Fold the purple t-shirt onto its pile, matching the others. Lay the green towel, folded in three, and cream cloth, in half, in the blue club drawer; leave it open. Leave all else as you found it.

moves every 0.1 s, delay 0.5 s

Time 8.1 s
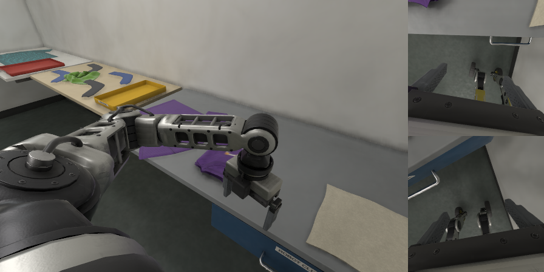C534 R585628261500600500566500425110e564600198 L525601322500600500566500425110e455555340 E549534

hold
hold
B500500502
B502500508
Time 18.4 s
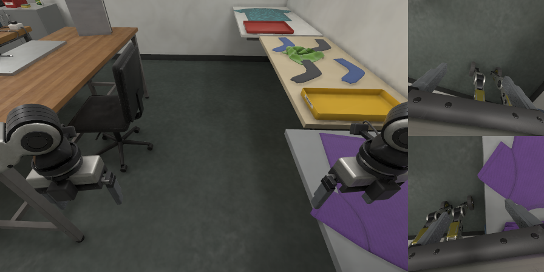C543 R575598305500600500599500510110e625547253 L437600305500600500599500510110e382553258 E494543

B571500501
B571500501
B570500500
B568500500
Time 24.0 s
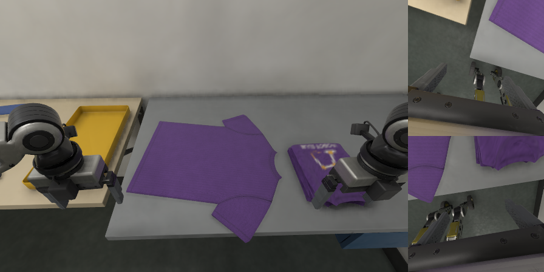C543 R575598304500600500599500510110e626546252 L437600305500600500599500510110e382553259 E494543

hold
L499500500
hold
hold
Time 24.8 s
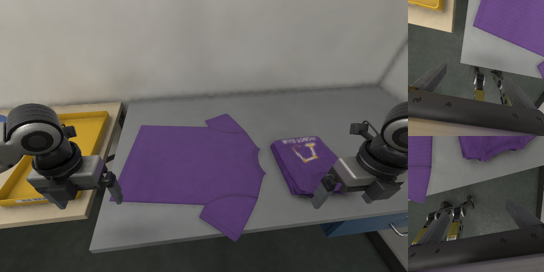C543 R575598305500600500599500510110e625547253 L437600305500600500599500510110e382553258 E494543

E526526
hold
hold
hold
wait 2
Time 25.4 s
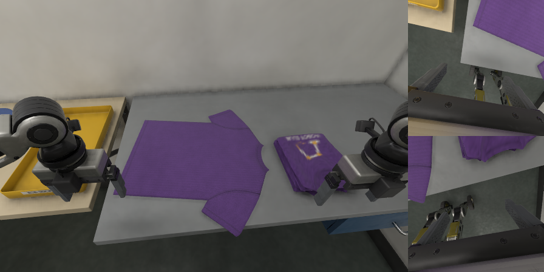C545 R578597303500600500600500507110e626546249 L439599307500600500600500507110e383552263 E496545

hold
hold
B503500500
B513500500
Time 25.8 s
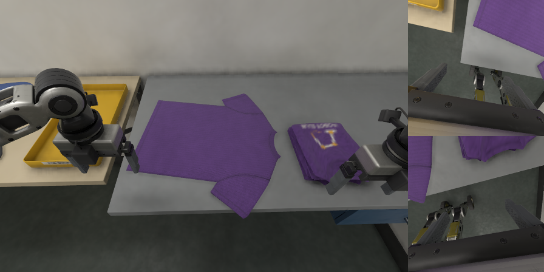C548 R582596298500600500600500500110e627545242 L445598312500600500600500500110e386551271 E500549

B529500500
B543500500
B551500500
B550500500
B542500500
B527500500
hold
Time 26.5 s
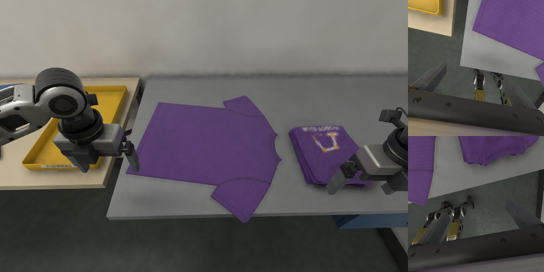C548 R582596299500600501600500500110e627545243 L445597312500600500600500500110e386551272 E500549

hold
hold
hold
hold
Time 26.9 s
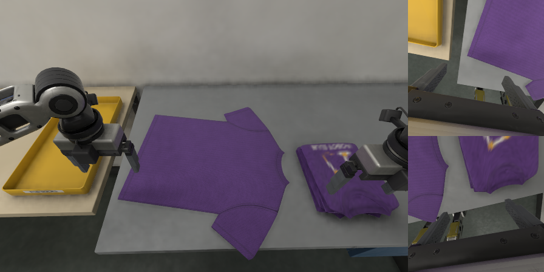C549 R582596298500600500600500500110e627545241 L445598312500600500600500500110e386551271 E500549

hold
hold
hold
hold
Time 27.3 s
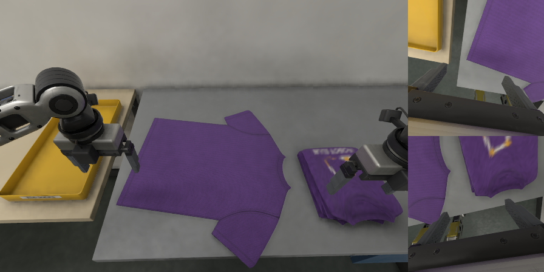C548 R582596299500600500600500500110e627545242 L445598312500600500600500500110e386551272 E500549

R500503500 L500503500
R500510500e500509500 L500510500e500509500
R500518500e500518500 L500518500e500518500
R500522500e500522500 L500522500e500523500
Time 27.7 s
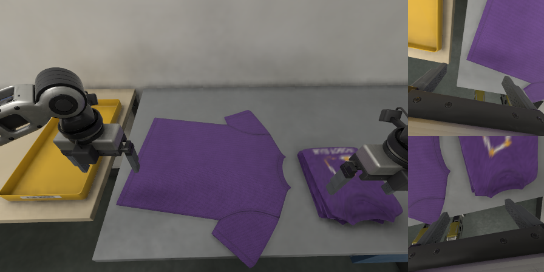C548 R582596298500600500600500500110e627545242 L445598312500600500600500500110e386551271 E500549

R500522500e500522500 L500522500e500522500
R500519500e500521500 L500519500e500521501
R500512500e500515500 L500512500e500514501
hold
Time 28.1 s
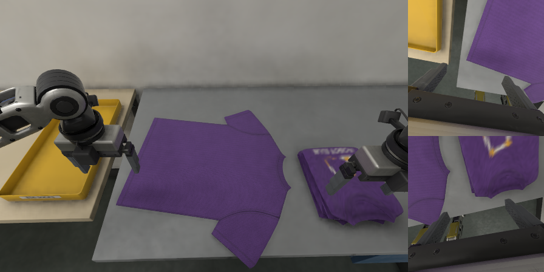C548 R582597298500600500600500500110e627545242 L445598312500600500600500500110e386551271 E500549

L500500500
hold
hold
hold
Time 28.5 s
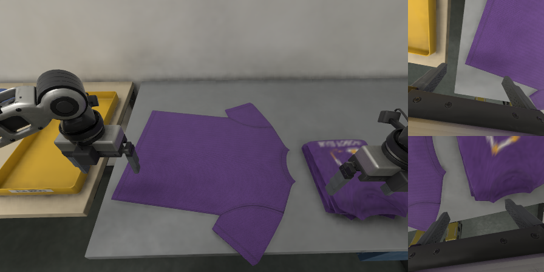C548 R582596298500600500600500500110e627545242 L445598312500600500600500500110e386551271 E500549

R482507495502501500490 L500506500502501500490
R465513491505503500479 L501512499505503500479
R458515489506503499500 L500514498506503500500
R458514489506503499490 L500513498506503499490
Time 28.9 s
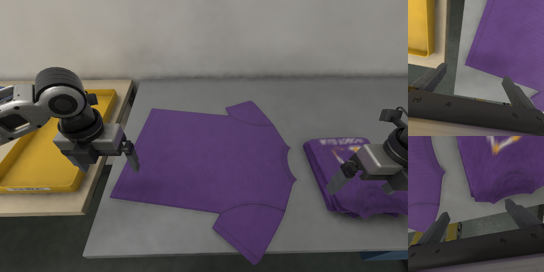C548 R582596298500600500600500500110e627545242 L445598312500600500600500500110e386551271 E500549

R458514489505503500500 L501513499505503499500
R458514488505503500490 L501513499505503500490
R458515488505503500500 L501513499506503500500
R459515489506503500489 L501513498506503499489
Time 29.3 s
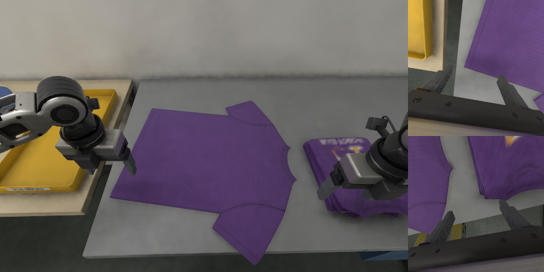C548 R573599296500600505600500498089e625550243 L445601312500600505600500498089e385551270 E500549

R459514489506503500500 L501513499505503499500
R458514489505503500490 L501513499505503500490
R458514489505503500500 L501513499506503500500
R462513490505502500500 L501512498505503499500
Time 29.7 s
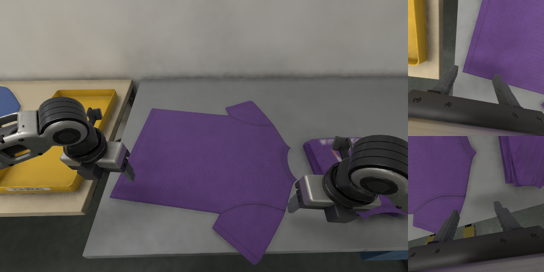C548 R555606291501599513600499493069e616567248 L445606311501599513600500493069e384553267 E500549

R476508493504501500500 L500507499503502499500
hold
L500500500
hold
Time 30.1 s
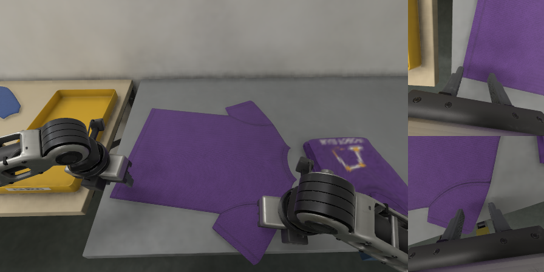C548 R537612286502598521599500488048e601582251 L446612311502598521599500489048e382554263 E500549

R500503500 L500503499
R498516500499500500500 L500516498
R497527499 L500527498500499501500
R498520499 L500520499
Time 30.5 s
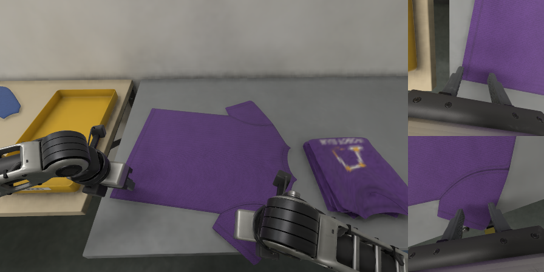C548 R528615283503597525599500487048e591589252 L446615310504597524599500486048e382555261 E500549

R499507500 L500507499501500500500
hold
hold
hold
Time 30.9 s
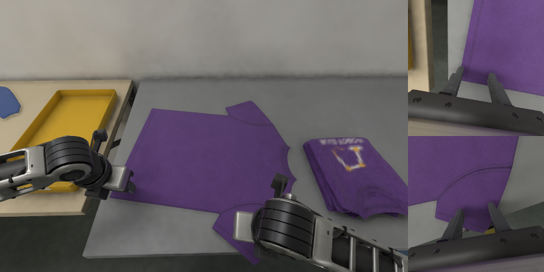C548 R528619283503597524599500487048e591589251 L446619310503597524599500487048e382556261 E500549

R499505499 L500505498
R499503499 L500504498
R499502498 L500503498
hold
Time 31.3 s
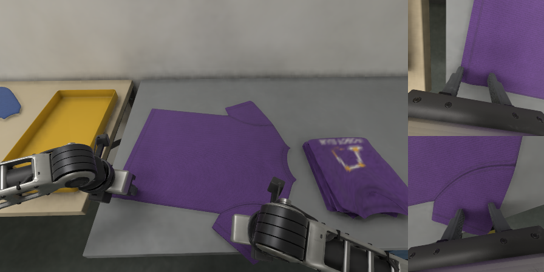C548 R527621284503597525599500487048e592589250 L446621310503596526599501487048e382557260 E500549

R500502499
hold
L500502498
hold
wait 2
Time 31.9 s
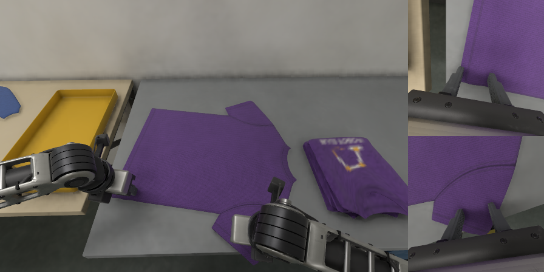C548 R527621283503597525599500487048e591589250 L446621310503597526599501487048e382557260 E500549

R500502499499500500494 L500502499499500500494
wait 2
L500503500
R500502500500500500494 L500502500499500500494
hold
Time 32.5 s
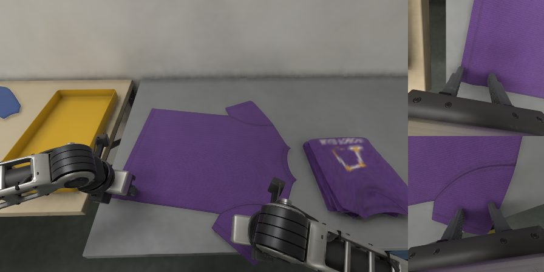C548 R527621283503597524599500487044e592589250 L446621309503597525599501487044e382557260 E500549

hold
hold
hold
hold
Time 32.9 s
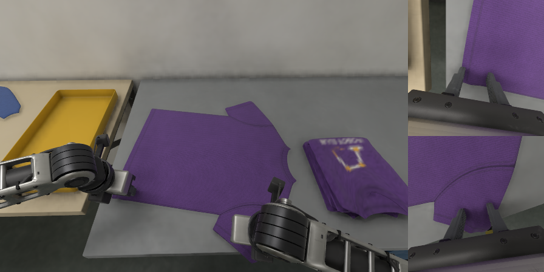C548 R527621283503597524599500487036e592589250 L446621310503597525599501487036e382557260 E500549

hold
hold
R500503500
hold
R500502500 L500503500
hold
hold
L500502499
hold
hold
hold
hold
L499503500
hold
L500502500
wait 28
R500503500
R500502500500500500493 L499502500500500500493
hold
L500503499
hold
R500503500499500500494 L500502499500500500494
hold
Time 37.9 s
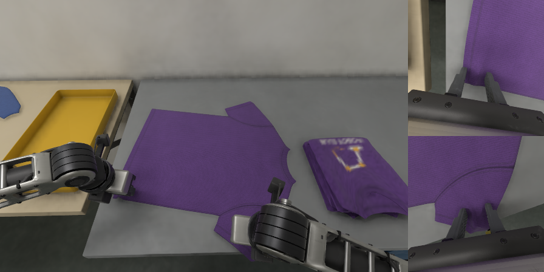C548 R527621283503597524599500487036e592589250 L446621310503597525599501487036e382557260 E500549

hold
R500502500
R500502500500500500494 L499503500499500500494
hold
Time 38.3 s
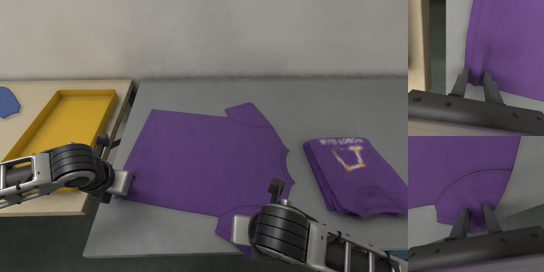C548 R527621283503597525599500486024e592589249 L446621309503597525599501487024e382557260 E500549

L499502500
hold
R501502500499500500494 L500502500500500500494
hold
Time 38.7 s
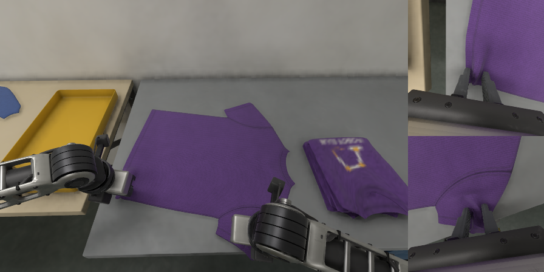C548 R527621283503597524599500486018e591589249 L446621309503597525599501487018e382557260 E500549

hold
R501503500
R501503500500500499496 L499502500499500500495
hold
R501502500500500499497 L499502500
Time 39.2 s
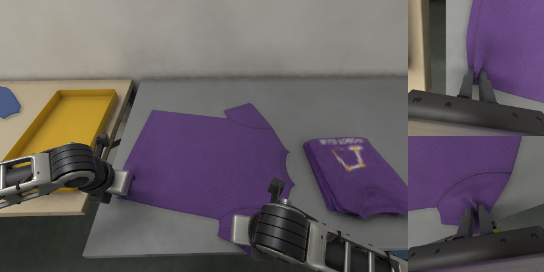C548 R527621283503597524599501486012e592589249 L446621309503597525599501487013e382557260 E500549

L499502500500500500500
hold
hold
hold
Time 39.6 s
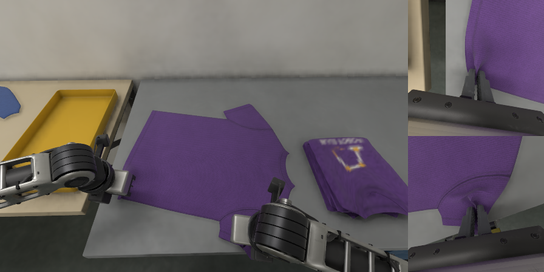C548 R527621283503597524599500486008e591589249 L446621309503597525599500487007e382557260 E500549

R501502500499500500490
hold
hold
hold
hold
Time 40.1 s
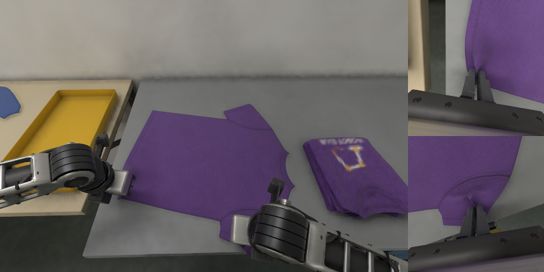C548 R527621283503597525599500486005e591589249 L446621309503597525599500487007e382557260 E500549

hold
hold
hold
hold
hold
hold
L499501500
hold
L499502500
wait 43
R501495500 L499498500498501501500
R501489501498500499500 L499495501497501501500
R501486502497500500500 L500492502497501500500
R501485503497500500500 L500491502497500500495
R501485504497500500500e500494520 L500491503497500501500
R501486506497500500500e506486530 L500492504497500501500
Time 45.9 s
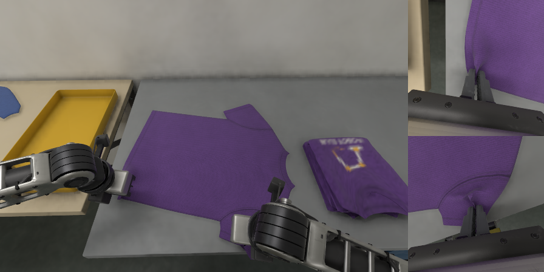C548 R527621283503597524599500486004e591589250 L446621309503597525599500487007e382557260 E500549

R502487506497500500500e508482531 L500492503497500501500
R502487506497500500500e507482527 L500492503498500501500
R501487508497500500500e504485522 L500493504498500501500
R501488509497500500500e503487518 L501493506497500500500
